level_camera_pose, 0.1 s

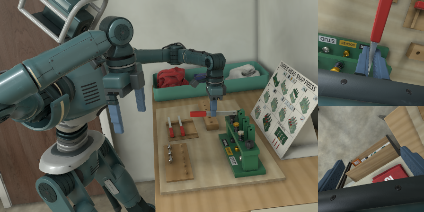R -109 325 727, 0 100 0, 38 0 92, 110. L 150 559 1202, -10 100 0, -2 0 100, 10. Base. Camera 735, -5 39 92, 99 12 0
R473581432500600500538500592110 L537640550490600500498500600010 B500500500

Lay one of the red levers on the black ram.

L539640550490600500498500600000
